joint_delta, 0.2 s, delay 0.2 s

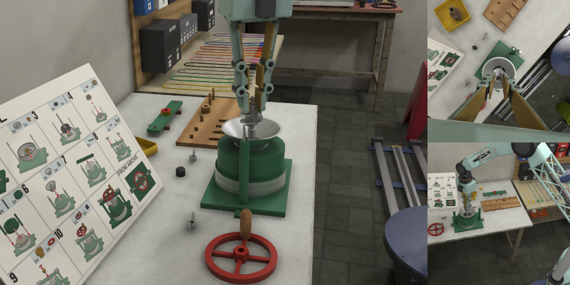R joints -43 46 88 0 46 -77, 669 588 200, -1 0 -100, -87 -50 1, 22. Torso joints 145. Camera 560 1462 517, 19 -88 -43, -98 -21 -1

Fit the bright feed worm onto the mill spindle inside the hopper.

R500520510500466500479
